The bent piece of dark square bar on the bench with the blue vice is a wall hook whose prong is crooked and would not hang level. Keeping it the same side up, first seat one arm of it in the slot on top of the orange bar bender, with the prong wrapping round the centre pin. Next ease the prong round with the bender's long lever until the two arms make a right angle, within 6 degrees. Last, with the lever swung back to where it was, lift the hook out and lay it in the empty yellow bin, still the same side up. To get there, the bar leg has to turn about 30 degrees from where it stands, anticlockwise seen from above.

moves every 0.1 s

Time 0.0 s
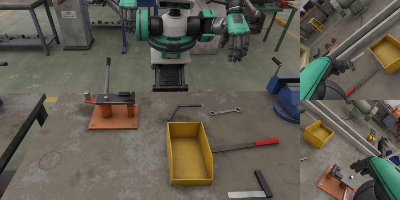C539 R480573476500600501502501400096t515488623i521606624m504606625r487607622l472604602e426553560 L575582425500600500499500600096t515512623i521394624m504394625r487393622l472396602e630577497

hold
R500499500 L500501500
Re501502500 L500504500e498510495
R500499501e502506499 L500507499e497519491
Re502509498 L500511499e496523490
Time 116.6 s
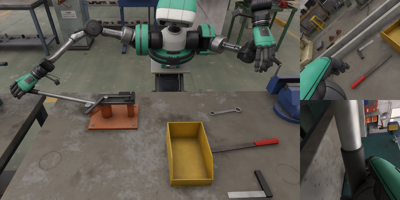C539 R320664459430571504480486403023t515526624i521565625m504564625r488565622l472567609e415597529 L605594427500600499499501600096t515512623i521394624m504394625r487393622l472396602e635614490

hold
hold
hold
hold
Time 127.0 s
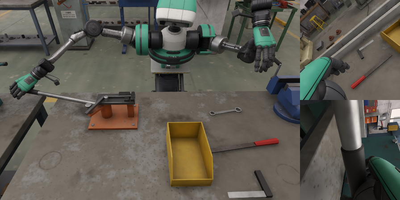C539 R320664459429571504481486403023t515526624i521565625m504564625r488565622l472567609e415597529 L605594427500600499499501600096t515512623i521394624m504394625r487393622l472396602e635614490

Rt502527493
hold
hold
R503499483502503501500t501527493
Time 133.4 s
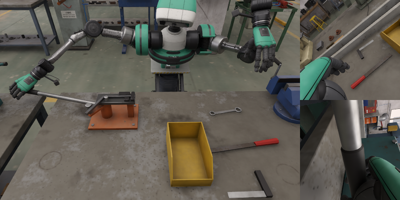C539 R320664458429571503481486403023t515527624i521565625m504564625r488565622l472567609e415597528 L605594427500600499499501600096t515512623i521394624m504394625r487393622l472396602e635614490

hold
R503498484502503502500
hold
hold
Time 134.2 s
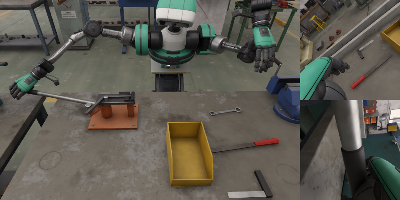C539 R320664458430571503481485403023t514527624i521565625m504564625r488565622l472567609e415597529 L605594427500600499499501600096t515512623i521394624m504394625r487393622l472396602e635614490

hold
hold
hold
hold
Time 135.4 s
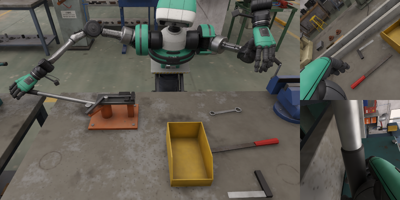C539 R320664458430571503481485403023t514527624i521565625m504564625r488565622l472567609e415597528 L605594427500600499499501600096t515512623i521394624m504394625r487393622l472396602e635614490

hold
hold
hold
hold
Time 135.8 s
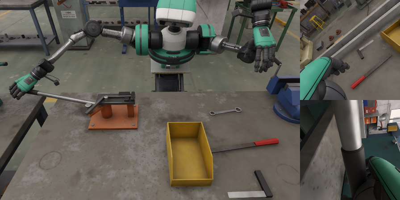C539 R320664458429571503481485403022t514527624i521565625m504564625r488565622l472567609e415597528 L605594427500600499499501600096t515512623i521394624m504394625r487393622l472396602e635614490

hold
R503498484
hold
hold
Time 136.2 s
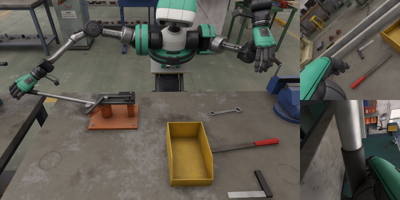C539 R320664458429571503481485403022t514527624i521565625m504564625r488565622l472567609e415597528 L605594427500600499499501600096t515512623i521394624m504394625r487393622l472396602e635614490

hold
Rt503526493
hold
hold
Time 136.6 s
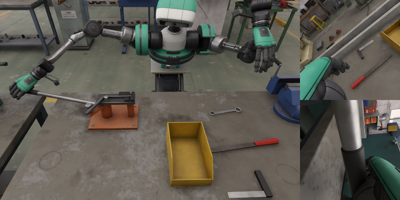C539 R320664458430571503481485403022t515527624i521565625m504564625r488565622l472567609e415597528 L605594427500600499499501600096t515512623i521394624m504394625r487393622l472396602e635614490

hold
Rt504526493
hold
hold
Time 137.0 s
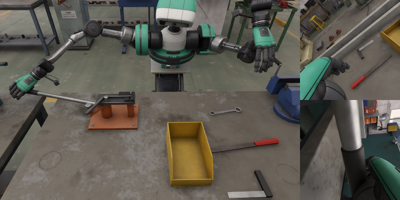C539 R320664458429571503481485403022t515527624i521565625m504564625r488565622l472567609e415597528 L605594427500600499499501600096t515512623i521394624m504394625r487393622l472396602e635614490

hold
Rt503526493
hold
hold
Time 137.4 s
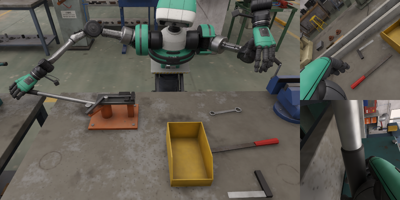C539 R320664458429571503481486403022t515527624i521565625m504564625r488565622l472567609e415597528 L605594427500600499499501600096t515512623i521394624m504394625r487393622l472396602e635614490

R503498484
hold
hold
hold
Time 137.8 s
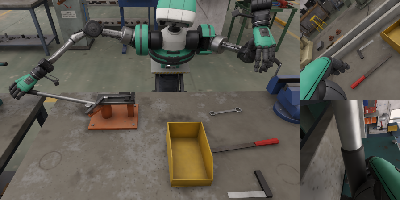C539 R320664458429571503481486403022t515527624i521565625m504564625r488565622l472567609e415597528 L605594427500600499499501600096t515512623i521394624m504394625r487393622l472396602e635614490

hold
hold
R503498483
hold
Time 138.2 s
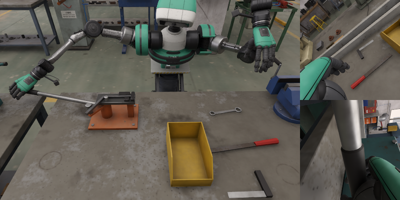C539 R320664458429571503481486403022t515527624i521565625m504564625r488565622l472567609e415597528 L605594427500600499499501600096t515512623i521394624m504394625r487393622l472396602e635614490

hold
hold
hold
hold
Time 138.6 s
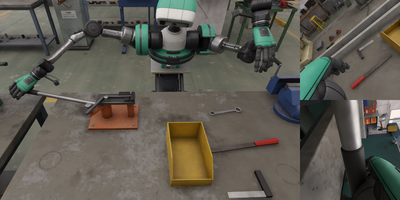C539 R320664458429571503481485403022t516527624i521565625m504564625r488565622l472567609e415597528 L605594427500600499499501600096t515512623i521394624m504394625r487393622l472396602e635614490

hold
hold
hold
hold
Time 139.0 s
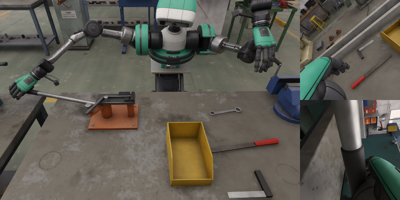C539 R319663458429571503481485403022t516527624i521565625m504564625r488565622l472567609e415597528 L605594427500600499499501600096t515512623i521394624m504394625r487393622l472396602e635614490

hold
hold
Rt502526493
hold
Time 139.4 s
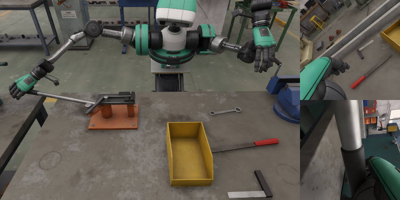C539 R319663458429571503481485403023t516527624i521565625m504564625r488565622l472567609e415597528 L605594427500600499499501600096t515512623i521394624m504394625r487393622l472396602e635614490

hold
hold
hold
hold
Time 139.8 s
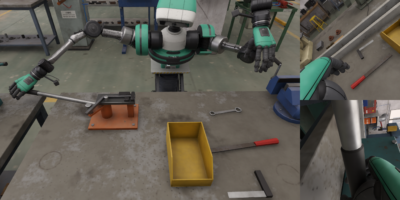C539 R319663458429571503481485403022t516527624i521565625m504564625r488565622l472567609e415597528 L605594427500600499499501600096t515512623i521394624m504394625r487393622l472396602e635614490

hold
Rt501526494
R504498483
hold
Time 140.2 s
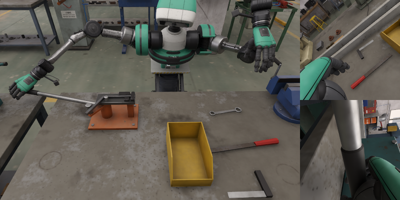C539 R319664458429571503481485403023t515526624i521565625m504564625r488565622l472567609e415597528 L605594427500600499499501600096t515512623i521394624m504394625r487393622l472396602e635614490

Rt502527493
hold
hold
hold
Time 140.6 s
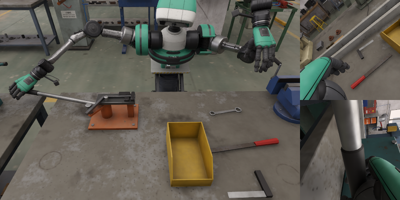C539 R320664457429571503481485403024t515526624i521565625m504564625r488565622l472567609e415597528 L605594427500600499499501600096t515512623i521394624m504394625r487393622l472396602e635614490

hold
Rt503528493
hold
hold
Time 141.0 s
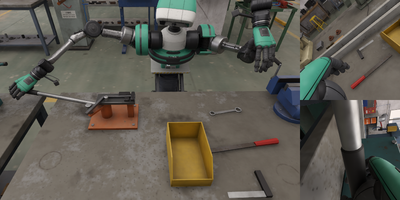C539 R320663457429571503481485403023t515526624i521565625m504564625r488565622l472567609e415597528 L605594427500600499499501600096t515512623i521394624m504394625r487393622l472396602e635614490

hold
hold
hold
hold
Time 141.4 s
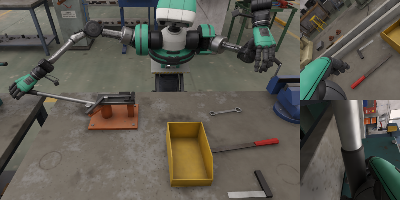C539 R320663457429571503481485403023t515526624i521565625m504564625r488565622l472567609e415597528 L605594427500600499499501600096t515512623i521394624m504394625r487393622l472396602e635614490

hold
hold
hold
hold
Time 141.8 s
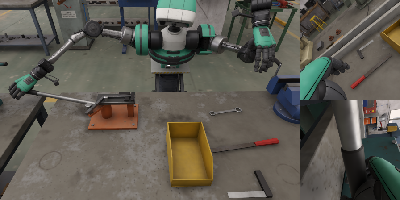C539 R320664457429571503481485403023t515526624i521565625m504564625r488565622l472567609e415597528 L605594427500600499499501600096t515512623i521394624m504394625r487393622l472396602e635614490

hold
R503498483
hold
hold
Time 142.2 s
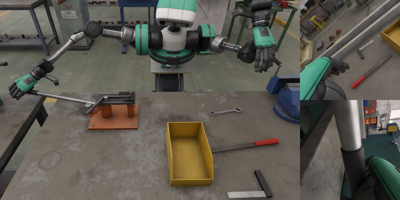C539 R319663457429571503481485403024t515526625i521565625m504564625r488565622l472567609e415597527 L605594427500600499499501600096t515512623i521394624m504394625r487393622l472396602e635614490

R504498483502503501500
hold
R503498483502503501500
hold
